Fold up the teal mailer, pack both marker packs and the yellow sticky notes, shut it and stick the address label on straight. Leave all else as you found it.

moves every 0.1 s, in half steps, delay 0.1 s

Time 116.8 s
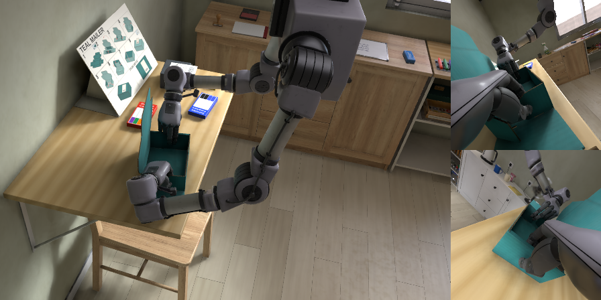C541 R481775578497599487499487401005t515538623i521558624m505558624r488543554l472540551e557726614 L483776525525590535497537407000t516457622i521445625m505446626r488457555l472460549e542724478

Rt500502500i500499500m500499500
Rt500499500i500501500m500501500r500500501
Rr500500501
Rt500501499i500502500m500502500r500500501
Rt500501499
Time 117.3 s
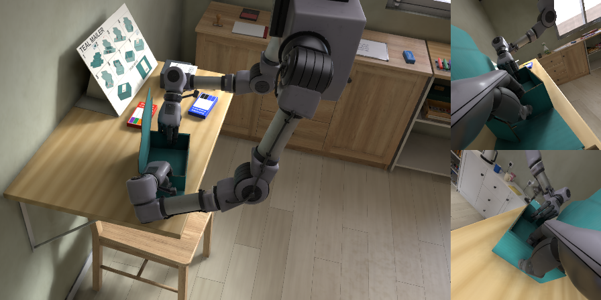C541 R481776577496599487499487401009t515535623i521558625m505558624r488543553l472540551e557726614 L483777524525590535497537407000t516457622i521444625m505446626r488457555l472460549e542724478

R508522501t500501499i500502500m500502500
R508510501t500496500i501506500m500505500r500500504l500499501
R508494501t500490501i501510501m500510501r500498509l500499504
R508474503t500488501i501509501m500509501r500498509l501498506
R504452501t500492501i501506500m500506501r500498509l501498506
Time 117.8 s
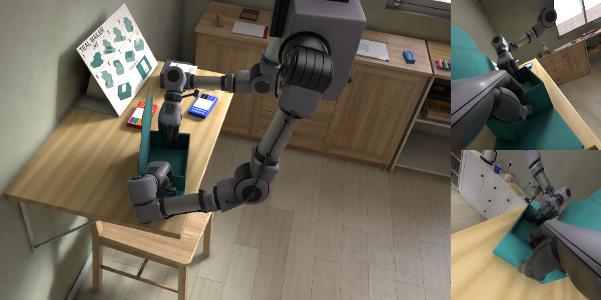C541 R482774577499599488499488401024t515528624i522567625m505567624r488541559l472539554e557726614 L483777524525590535498537407000t516457622i521444625m505446626r488457555l472460549e542724478

R502440501i500503500
R502444501l500500502
R501468503m500501500l500500501
R502492501
hold
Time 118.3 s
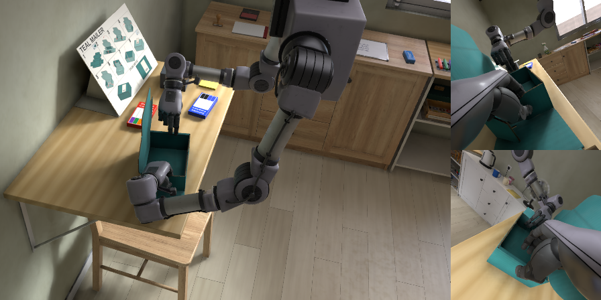C541 R482762578499599488499488401034t515522624i523571625m505571625r489540566l473538559e557726615 L483777524525590535498537407000t516457622i521444625m505446626r488457555l472460549e542724478

hold
Lt503484493m500512494
hold
hold
R502502501
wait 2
R499486491502500501500t500498500i500503500m500503500 Lt503485494m500511495
R497470480505502504500t500494500i501506500m500506500 Lt502489496i499508497m500508496l500500501
R493470468509502505500t500491500i501509500m500509500 L506508500t501496499i500503499m500503499
R491484461509502503500t500491500i501509500m500509500 L508506501t499500500i500499500m500500499l500500501
